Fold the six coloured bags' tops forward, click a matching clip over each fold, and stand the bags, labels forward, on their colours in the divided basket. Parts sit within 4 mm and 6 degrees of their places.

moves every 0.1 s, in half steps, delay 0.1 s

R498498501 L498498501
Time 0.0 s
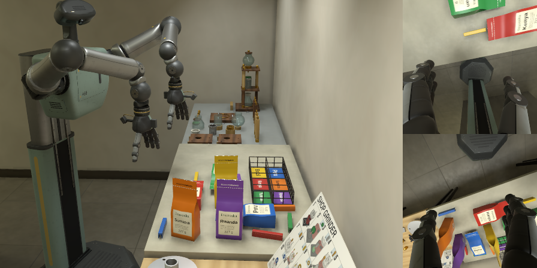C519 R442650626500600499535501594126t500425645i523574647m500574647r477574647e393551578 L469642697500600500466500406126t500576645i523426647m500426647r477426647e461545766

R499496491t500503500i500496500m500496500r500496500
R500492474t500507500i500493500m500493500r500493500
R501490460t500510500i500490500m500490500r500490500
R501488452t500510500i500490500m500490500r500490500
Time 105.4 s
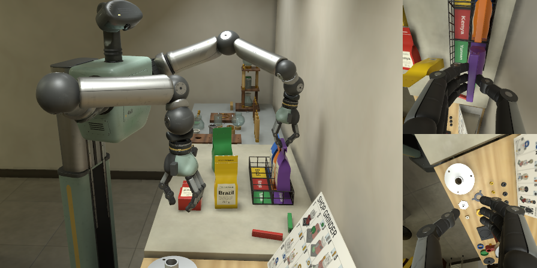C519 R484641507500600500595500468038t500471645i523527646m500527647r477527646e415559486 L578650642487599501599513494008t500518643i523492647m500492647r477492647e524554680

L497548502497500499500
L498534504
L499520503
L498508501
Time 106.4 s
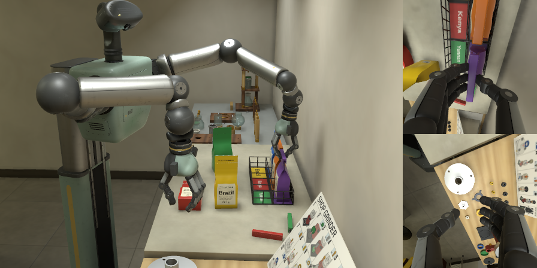C519 R484641507500600500595500468038t500471645i523527646m500527647r477527646e415559486 L578661642487599500599513493009t500518644i523492647m500492647r477492647e527563682

hold
L498502501i500499500m500499500r500499500
Lt500500499
Lt500502500i500497500m500497500r500497500
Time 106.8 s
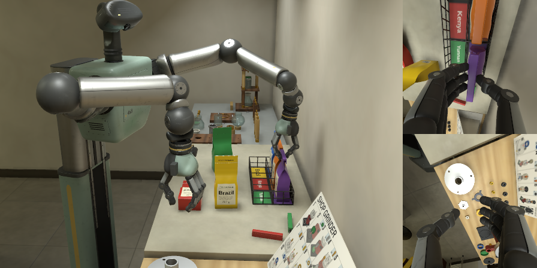C519 R484642507500600500595500468038t500471645i523527646m500527647r477527646e415559486 L578661642487599500599513493013t500520644i523490647m500490647r477490647e527563682

Lt500508500i500491499m500491499r500491499
Lt500511501i500487499m500488499r500488499
Lt500509501i500490500m500490500r500490500
Lt500504501
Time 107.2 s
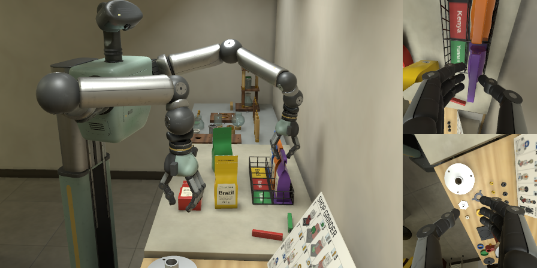C519 R484642507499600500595500468038t500471645i523527646m500527647r477527646e415559486 L578661642487599500599513493029t500527644i523481646m500481646r477481646e527563681

R502496520500494500500e511482507 L498484504t500504500i500495500m500494500r500495500
R511492549500484500500e529462518 L499462505t500503500i500495500m500495500r500495500
R519488582500472500500e549456524 L500448523
R523486610500464500500e567460530 L500452556501500497500t500500501
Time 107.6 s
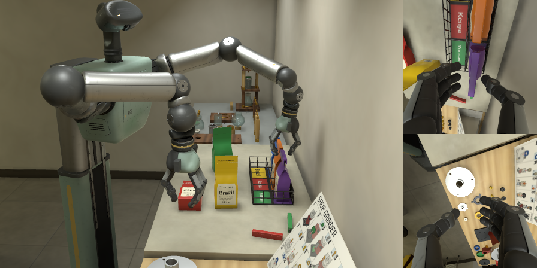C519 R485641514500600500597500475038t500471645i523527646m500527647r477527646e417555488 L578656642487599500599513493040t500532644i523474646m500474647r477475646e526561682

R528486625500456500500e579460539 L505454590500500493500t500499500
R528486630500452500500e586462547 L509452620499500487500t500498500
R526484626500448500500e586464554 L509454625500500484500t500497500
R525484625500442500500e581464559 L506458608501500486500
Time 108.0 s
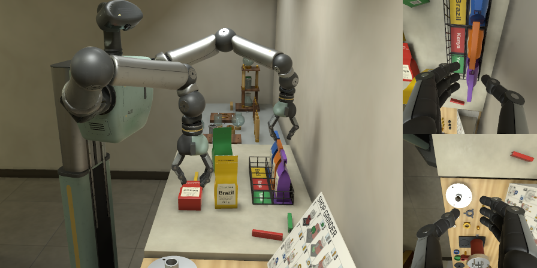C519 R492638540499600499600501508038t500471645i523527646m500527647r477527646e433547496 L580646663495600500600505493040t500531645i523473646m500473647r477473647e522553697

R527486619502438499500e579470567 L505472571
R527492616503434501500e581476573 L501486530501500497500
R531502614503436501500e583482581
R534510615502440499500e580490587 L498498497
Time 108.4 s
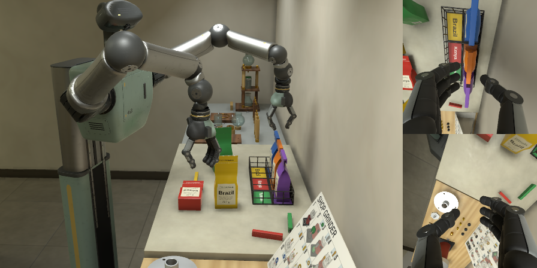C519 R498636566500600499585501553038t500471645i523527646m500527647r477527646e450539511 L581641675500600500600500493038t500529645i523473646m500473647r477473647e517550709

R534514619502444499500e577498594
R534514619502448499500e574510593
R534514620502450499500e572518597
R533518618502452499500e561516603
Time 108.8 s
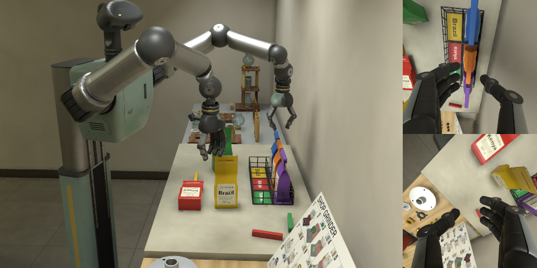C519 R506639592500600499556501583038t500471645i523527646m500527647r477527646e467538531 L581641675500600500600500493038t500529645i523473646m500473647r477473647e517550710

R533520615502456499500e549514610
R534518617501458497500
R534520617501458497500
R533520615502462499500
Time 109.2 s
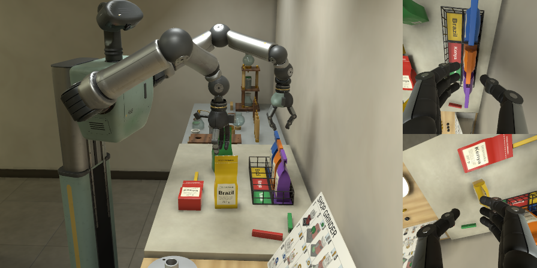C519 R515644618500600499525501597038t500471645i523527646m500527647r477527646e479541555 L581641675500600500600500493038t500529645i523473646m500473647r477473647e517550709

R530520601502468499500e512522609
R524518579502474499500
R512510544501484497500
R504502514
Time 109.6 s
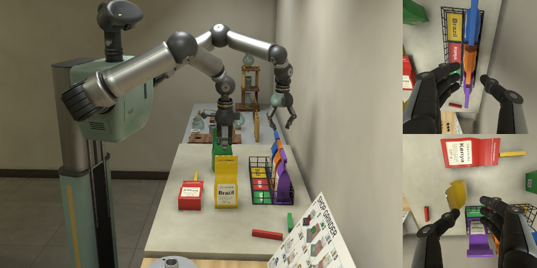C519 R521648638500600499503501600038t500471645i523527646m500527647r477527646e482546578 L581642676500600500600500493038t500529645i523473646m500473647r477473647e517550709

hold
R498498497500500500500
hold
hold
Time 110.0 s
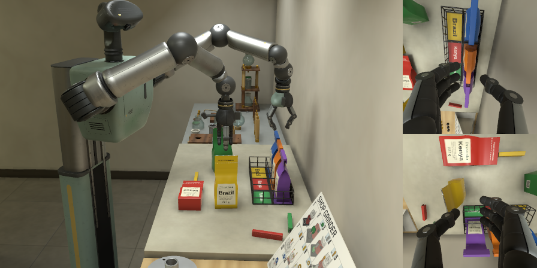C519 R522648639501600499501501600038t500471645i523527646m500527647r477527646e482547581 L581641675500600500600500493038t500529645i523473646m500473647r477473647e517550709

R497514490
R495528480502498499500
R496532470
R496526465501500502500
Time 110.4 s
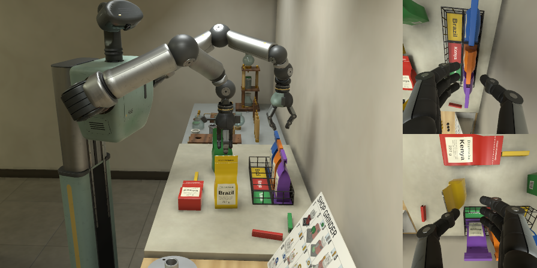C519 R521652637501600499500501600038t500471645i523527646m500527647r477527646e483548579 L581641675500600500600500493038t500529645i523473646m500473647r477473647e517550709

R496518463
R497514460
R496516463
R496524470
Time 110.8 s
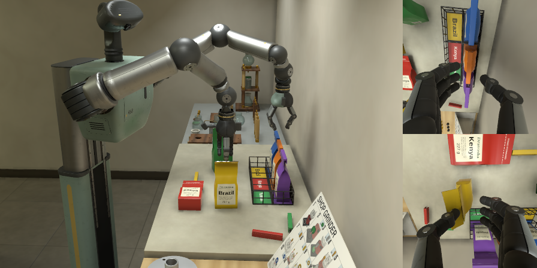C519 R521657628500600499501501600038t500472645i523527646m500527647r477527646e484550572 L581641675500600500600500493038t500529645i523473646m500473647r477473647e517550709

R497532479
R497536488
R498532504
R499526514
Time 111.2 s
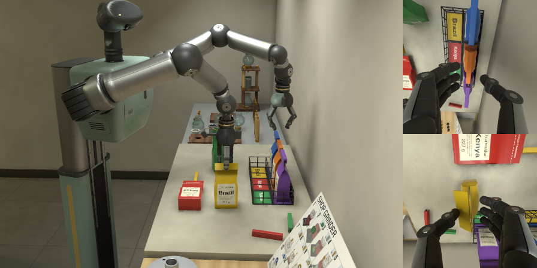C519 R521664625500600499501501600038t500472645i523527646m500527647r477527646e486554569 L581641675500600500600500493038t500529645i523473646m500473647r477473647e517550709

R499516517e503510524
R496508516
hold
hold
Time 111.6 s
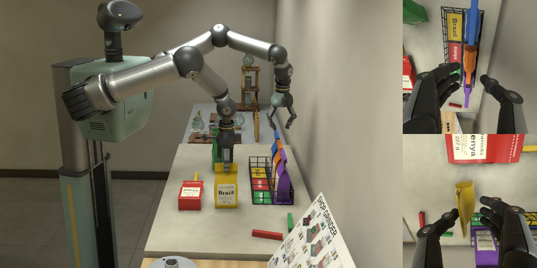C519 R521667629500600499501501600038t500471645i523527646m500527647r477527646e486556573 L581641675500600500600500493038t500529645i523473646m500473647r477473647e517550709

hold
hold
hold
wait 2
R496476489
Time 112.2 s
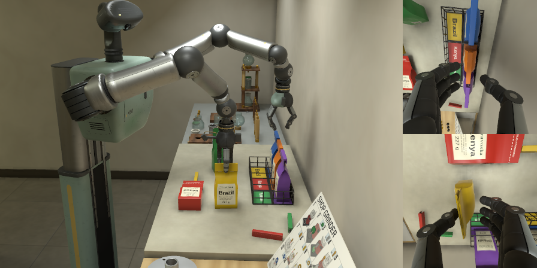C519 R521667629500600499501501600038t500471645i523527646m500527647r477527646e486556573 L581641675500600500600500493038t500529645i523473646m500473647r477473647e517550709

R491452477
R480430475
R467420471
R457416447
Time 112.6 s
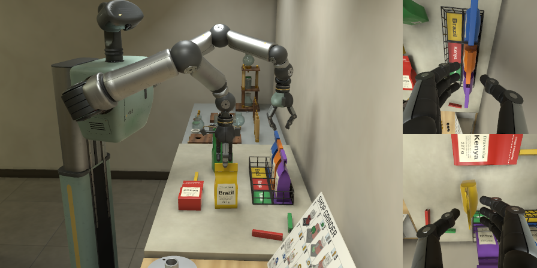C519 R519659625500600500501500600038t500471645i523527646m500527647r477527646e484550568 L581641675500600500600500493038t500529645i523473646m500473647r477473647e517550709

R454420418e457438416
R462448404e458454413
R472480410
R485498444
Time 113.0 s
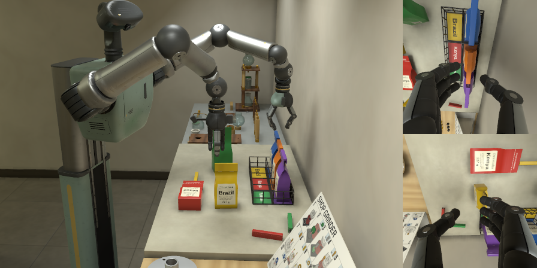C519 R511643610501600500501500600038t500471645i523527646m500527647r477527646e476538551 L581641675500600500600500493038t500529645i523473646m500473647r477473647e517550709

hold
hold
R497498502499500498500
hold
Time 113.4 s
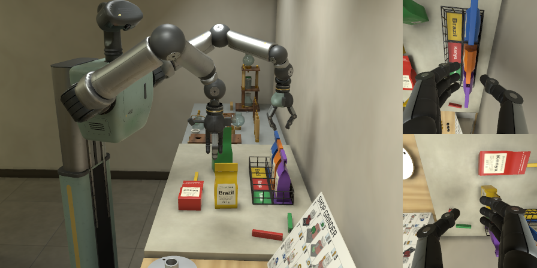C519 R510643603500600500501500600038t500471645i523527646m500527647r477527646e474538546 L582642675500600500600500493038t500529645i523473646m500473647r477473647e517550709

hold
hold
hold
B500500503
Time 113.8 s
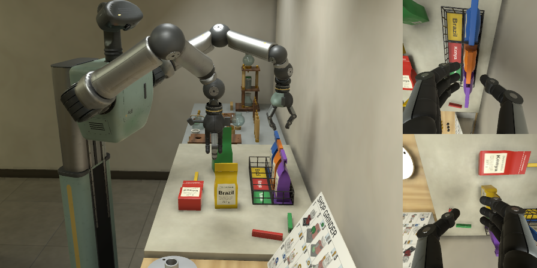C519 R509643603500600500501500600038t500471645i523527646m500527647r477527646e473537545 L581641675500600500600500493038t500529645i523473646m500473647r477473647e517550709

B499502510
B498504522
B496506534
R497498504 B495508545
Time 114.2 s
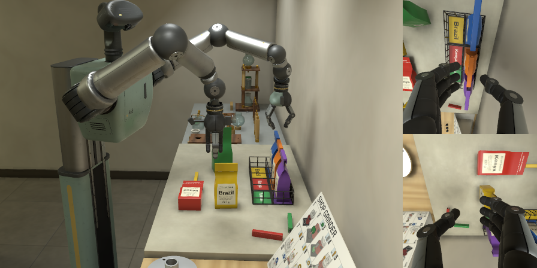C519 R510643607500600500498500600038t500471645i523527646m500527647r477527646e476537548 L580641681500600501600500496038t500529645i523473646m500473647r477473647e514550714

B494510553
B493511562
B492512568
B491513573
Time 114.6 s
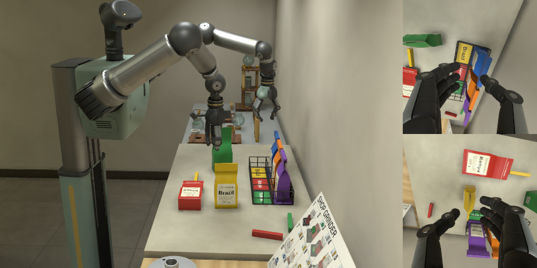C519 R511643628500600500482500598038t500471645i523527646m500527647r477527646e487537565 L568641712500600500599500512038t500529645i523473646m500473647r477473647e499550734

B491513578
B491513580
B491514580
B491514577
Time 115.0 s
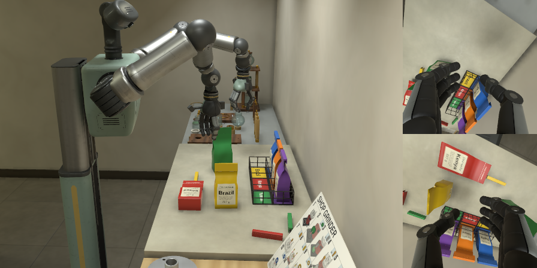C519 R507643658501600500460501592038t500471645i523527646m500527647r477527646e497537591 L544641753500600500594500534038t500529645i523473646m500473647r477473647e471550758

B492512572
B492511567
B493510561
B494509552
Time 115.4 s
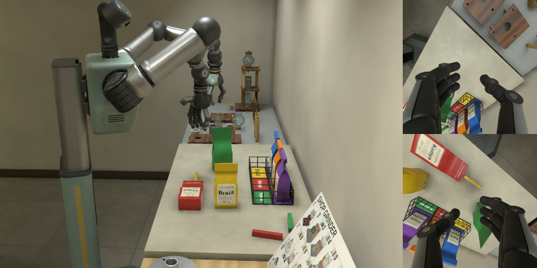C519 R496643686501600500441501581038t500471645i523527646m500527647r477527646e502537618 L511642787500600500584500554038t500529645i523473646m500473647r477473647e439550776

B496508541
B497506531
B498504521
hold
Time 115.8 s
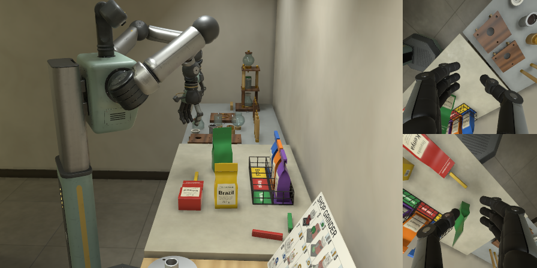C519 R487643701501600500431501572038t500471645i523527646m500527647r477527646e502538634 L489641803500600500576500565038t500529645i523473646m500473647r477473647e419550782

hold
hold
hold
hold
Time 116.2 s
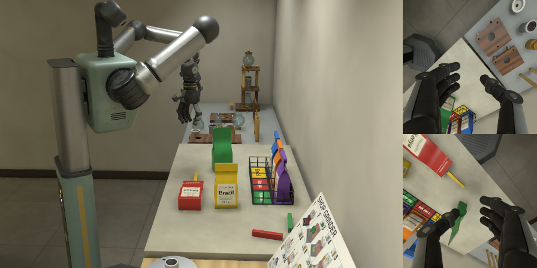C519 R486643702501600500430500571038t500471645i523527646m500527647r477527646e502538636 L486641804500600500575500566038t500529645i523473646m500473647r477473647e416550783

hold
hold
hold
hold
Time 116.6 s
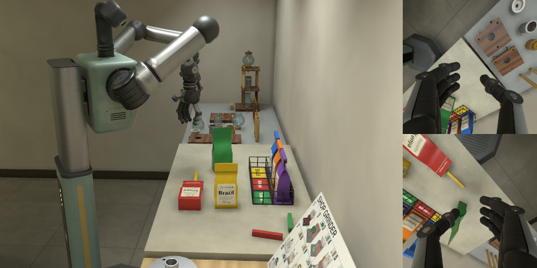C519 R486643703501600500430501571038t500471645i523527646m500527647r477527646e501538637 L486641805500600500575500566038t500529645i523473646m500473647r477473647e416550783

R498518493t500496500i500503500m500504500r500504500
R498540491500496500500t500493500i500507500m500507500r500507500
R498572483500478502500
R503598472501460502500
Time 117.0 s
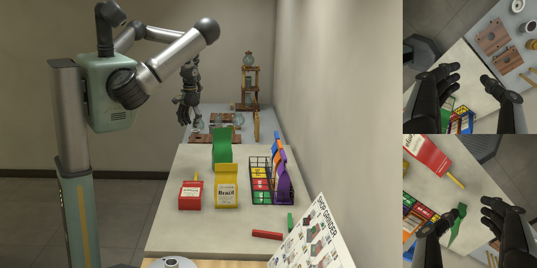C519 R486647702501600500429501571043t500469645i523530646m500530647r477530647e503540637 L486641804500600500575500566038t500529645i523473646m500473647r477473647e416550783

R509612455501444502500e528552505
R519612443501436502500e525548498
R520608437503434505500
R518602438503440505500e541574475
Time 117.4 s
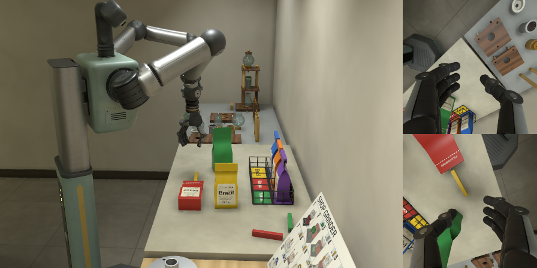C519 R488671694499600499408499539051t500465645i523534646m500534647r477533646e508551639 L486641804500600500575500566038t500529645i523473646m500473647r477473647e416550783

R515588450503458503500e539580475
R510566469502478500500e530574479
R504536483e518550484
Re505520495
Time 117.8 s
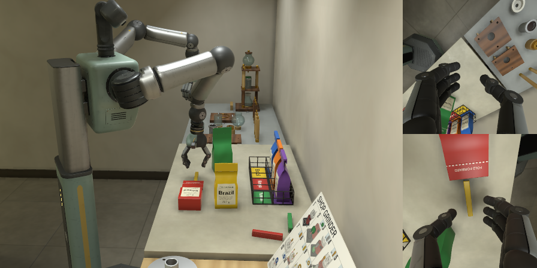C519 R491690684496600500400496508051t500465645i523534646m500534647r477534646e516566634 L486641804500600500575500566038t500529645i523473646m500473647r477473647e416550783

R499498498500500498500
hold
R499502498t500501500i500499500m500498500r500498500
R500520500t500505500i500495500m500495500r500495500
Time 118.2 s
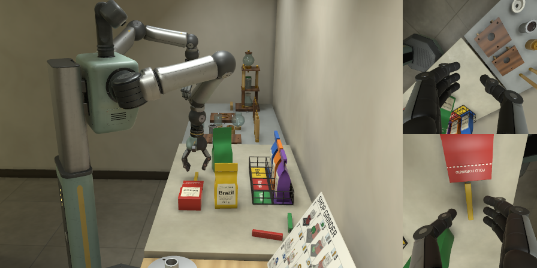C519 R491691683497600500400497506051t500465645i523534646m500534647r477534646e516568633 L486641804500600500575500566038t500529645i523473646m500473647r477473647e416550783

R500540500t500508500i500492500m500492500r500492500e507546504
R500548500t500511500i500489500m500489500r500490500e512564495
R500546498t500512500i500489500m500488500r500488500e511564490
R500532498t500512500i500489500m500488500r500488500e506546493
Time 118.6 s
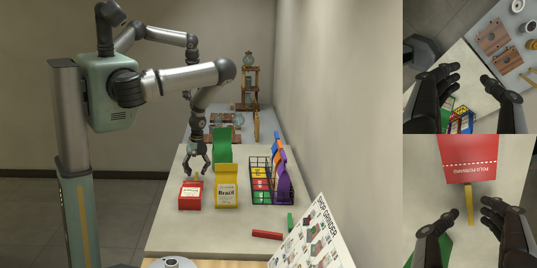C519 R492699683496600500400496506038t500471645i523527646m500526647r477526646e518577633 L486641804500600500575500566038t500529645i523473646m500473647r477473647e416550783

R499520498t500512500i500489500m500488500r500488500e503530497
R498510500t500503500i500499500m500499500r500499500e500522498
Rt500511496i500495499m500494498r500495498e503508497
Rt500523489i500488496m500487495r500487495
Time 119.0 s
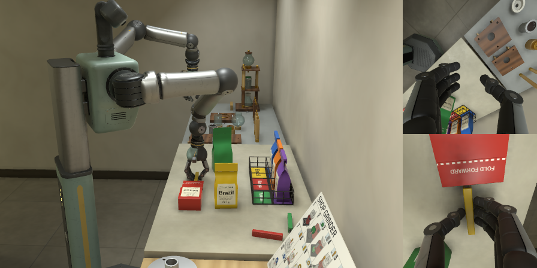C519 R492704683497600500400497506014t500483645i523516646m500514647r477515647e519584632 L486641804500600500575500566038t500529645i523473646m500473647r477473647e416550783

Rt500534478i500480492m500479491r500479491
Rt500534478i500480491m500478490r500479491
hold
R499494496500498500500
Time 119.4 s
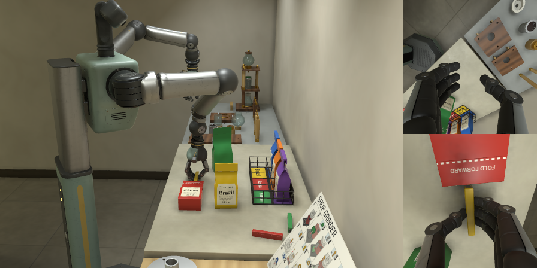C519 R492704683497600500400497506008t500487643i523514646m500513646r477513646e519584632 L486641804500600500575500566038t500529645i523473646m500473647r477473647e416550783

R500464492500494500500
R503430486500486500500
R514404469500466500500
R521388450498444500500e499398446
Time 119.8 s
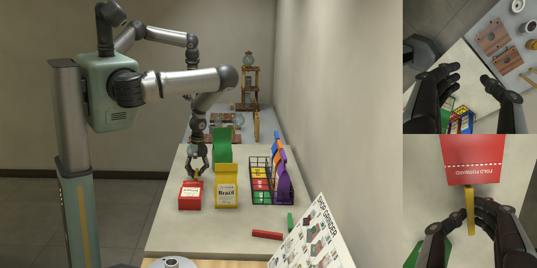C519 R492697682496600499400496501008t500487643i523514646m500513646r477513646e519579629 L486641804499600500575500566038t500529645i523473646m500473647r477473647e416550783

R529388435498430500500e492396434
R535394428496424499500e486404424
R539404421496422501500e482416415
R544412414496418501500e482438400
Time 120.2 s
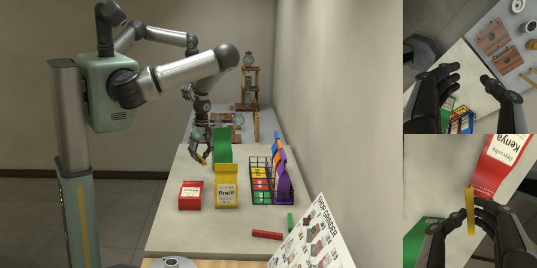C519 R498674670498600497411497455008t500487643i523514646m500513646r477513646e518557615 L486641804500600500575500566038t500529645i523473646m500473647r477473647e416550783

R546428407495420503500e484466393 L499498498
R548440399495422503500e483490386
R551452389495424505500e481502382
R551466381495430505500
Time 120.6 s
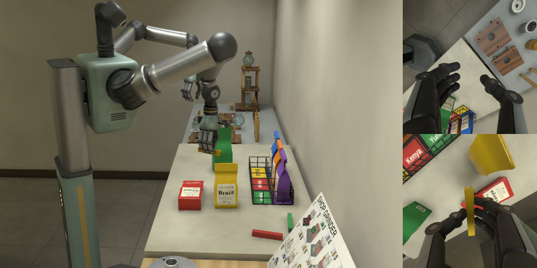C519 R508657650499600493451494413008t500487643i523514646m500513646r477513646e514548591 L486641804500600500575500566038t500529645i523473646m500473647r477473647e416550783

R549478380495440503500
R544486385496450501500
R534496407496470501500t500532480i500480491e471516429
R524504436498488501500e480514456
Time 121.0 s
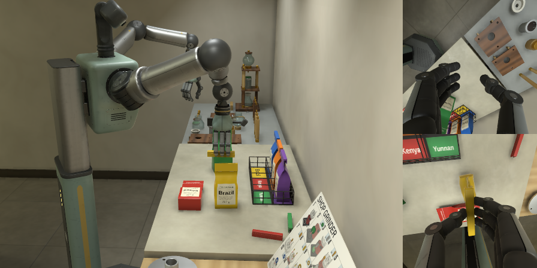C519 R519652625500600490495490401008t500487643i523514646m500513646r477513646e506551565 L486641804500600500575500566038t500529645i523473646m500473647r477473647e416550783

R513504466
hold
hold
hold
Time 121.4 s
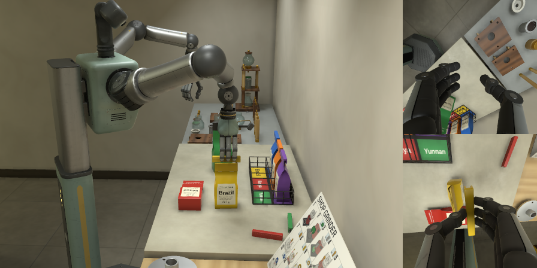C519 R522652616499599489501489401008t500487643i523514646m500513646r477513646e503553558 L486641804499600500575500566038t500529645i523473646m500473647r477473647e416550783

hold
hold
hold
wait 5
R500502516
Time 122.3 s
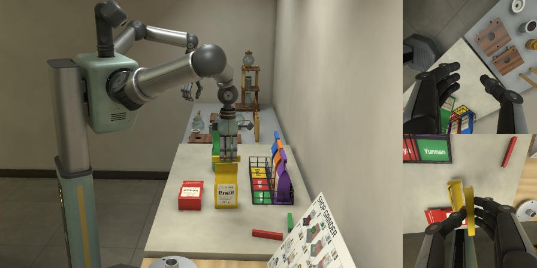C519 R522652616500599489500489401008t500487643i523514646m500513646r477513646e503553559 L486641804499600500575500566038t500529645i523473646m500473647r477473647e416550783

R500506533
R500510539498498500500
R501512537
R499512527500498498500
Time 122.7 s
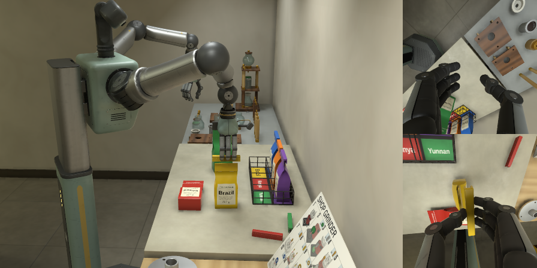C519 R522654622500599488501488401008t500487643i523514646m500513646r477513646e507552565 L486641804499600500575500566038t500529645i523473646m500473647r477473647e416550783

R497512514
R497514503
R498516500
R499520498
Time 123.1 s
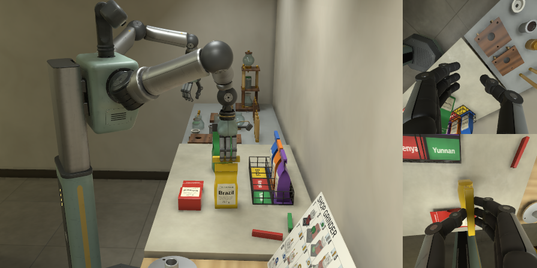C519 R522657626501599488502488401008t500487643i523514646m500513646r477513646e509552569 L486641804499600500575500566038t500529645i523473646m500473647r477473647e416550783

R499522498
R499524498
R499524498
R498520500
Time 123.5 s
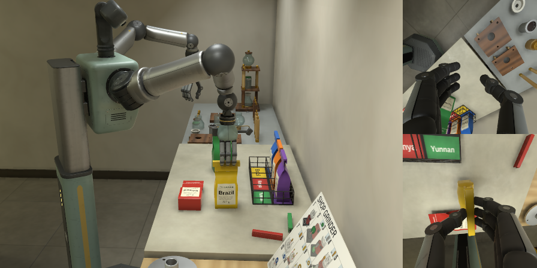C519 R523662626501599488502488401008t500487643i523514646m500513646r477513646e510555570 L486641804499600500575500566038t500529645i523473646m500473647r477473647e416550783

R498522500t500532479m500479491
R500524498
hold
R499522498
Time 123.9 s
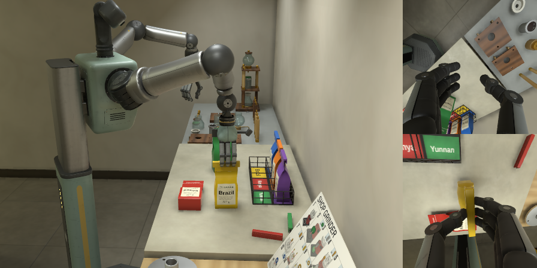C519 R523662626501599488502488401008t500488642i523514646m500514646r477513646e511555571 L486641804500600500575500566038t500529645i523473646m500473647r477473647e417550783

hold
R499518498
R500496502
R497472512500500500500
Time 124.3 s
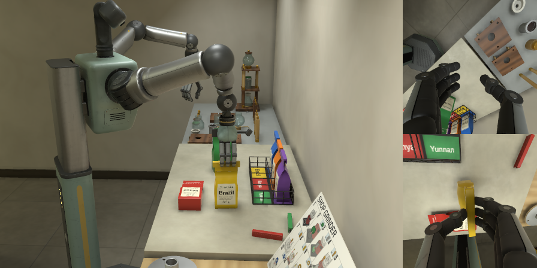C519 R522662626501599488502488401008t500488642i523514646m500514646r477513646e511555571 L486641804500600500575500566038t500529645i523473646m500473647r477473647e417550783

R494460533502500499500
R488456557505500497500
R482462578510500501500
R481468590514500502500
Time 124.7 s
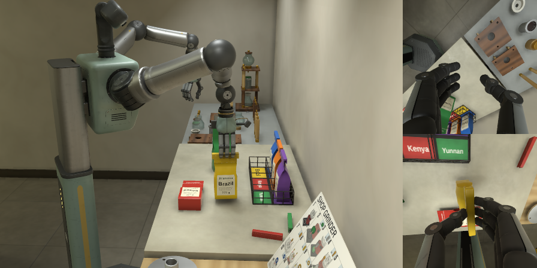C519 R522655635502599490502490401008t500488642i523514646m500514646r477513646e511552575 L486641804499600500575500566038t500529645i523473646m500473647r477473647e416550783

R482480586514500502500
R482490572512500501500
R488496538
hold
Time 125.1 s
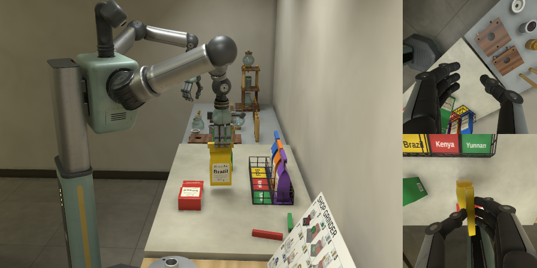C519 R518652652501600499502499400008t500488642i523514646m500514646r477513646e513550584 L486641805499600500575500566038t500529645i523473646m500473647r477473647e416550783

R499496498502500500500
hold
hold
B501499500
